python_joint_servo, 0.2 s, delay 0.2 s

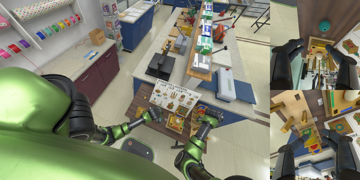R joints 16 7 97 -33 -91 -91, 523 -392 180, 23 6 -97, 25 96 12, 32, tips 0 -25 145, 12 24 147, -12 24 147. L joints -38 -6 101 -16 -53 -121, 427 -75 141, 3 -41 -91, 99 12 -2, 55, tips 0 37 145, 12 -36 147, -12 -36 146. Torso joints 791. Base. Camera 97 29 984, 50 24 -83, 43 -90 0
right.servo_j([0.280, 0.116, 1.688, -0.574, -1.587, -1.585])
right.gripper.move(0.032)
right.move_thumb(0.000, -0.025, 0.145)
right.move_index(0.012, 0.024, 0.147)
right.move_middle(-0.012, 0.024, 0.147)
left.servo_j([-0.668, -0.105, 1.761, -0.285, -0.925, -2.110])
left.gripper.move(0.055)
left.move_thumb(0.000, 0.037, 0.145)
left.move_index(0.012, -0.036, 0.147)
left.move_middle(-0.012, -0.036, 0.146)
torso.move(0.791)
base.move(0.000, 0.000, 0.000)

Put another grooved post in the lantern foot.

right.servo_j([0.307, 0.092, 1.684, -0.618, -1.652, -1.442])
right.move_index(0.012, 0.025, 0.147)
right.move_middle(-0.012, 0.023, 0.147)
left.move_middle(-0.012, -0.035, 0.146)
